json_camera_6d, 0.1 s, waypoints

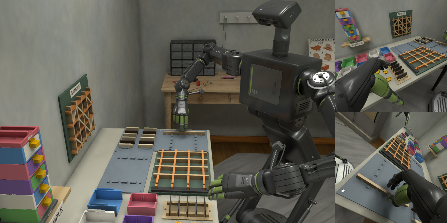R 84 81 1588, 1 94 34, -9 34 -94, 16, tips 15 31 124, 24 62 126, 6 63 126, -10 40 66, -21 39 59. L 192 242 932, -1 58 82, 97 21 -13, 96, tips 15 12 123, 21 -106 124, 4 -106 125, -13 -107 122, -28 -104 102. Base. Camera 731, -2 -92 -38
{"right": {"position": [0.084, 0.081, 1.588], "rotation": [0.996, 0.021, -0.084, -0.086, 0.337, -0.938], "gripper": 0.016, "thumb": [0.015, 0.031, 0.124], "index": [0.024, 0.062, 0.126], "middle": [0.006, 0.063, 0.126], "ring": [-0.010, 0.040, 0.066], "little": [-0.021, 0.039, 0.059]}, "left": {"position": [0.192, 0.242, 0.932], "rotation": [0.247, -0.789, 0.563, 0.969, 0.210, -0.131], "gripper": 0.096, "thumb": [0.015, 0.012, 0.123], "index": [0.021, -0.106, 0.124], "middle": [0.004, -0.106, 0.125], "ring": [-0.013, -0.107, 0.122], "little": [-0.028, -0.104, 0.102]}, "base": [0.000, 0.000, 0.000]}

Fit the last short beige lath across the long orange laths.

{"right": {"position": [0.085, 0.092, 1.592], "rotation": [0.996, 0.022, -0.084, -0.086, 0.337, -0.938], "gripper": 0.016, "thumb": [0.014, 0.031, 0.124], "index": [0.024, 0.063, 0.125], "middle": [0.006, 0.063, 0.126], "ring": [-0.010, 0.039, 0.065], "little": [-0.021, 0.039, 0.059]}, "left": {"position": [0.192, 0.242, 0.932], "rotation": [0.247, -0.789, 0.563, 0.969, 0.210, -0.131], "gripper": 0.096, "thumb": [0.015, 0.012, 0.123], "index": [0.021, -0.106, 0.124], "middle": [0.004, -0.106, 0.125], "ring": [-0.013, -0.107, 0.122], "little": [-0.028, -0.104, 0.102]}, "base": [0.000, 0.000, 0.001]}
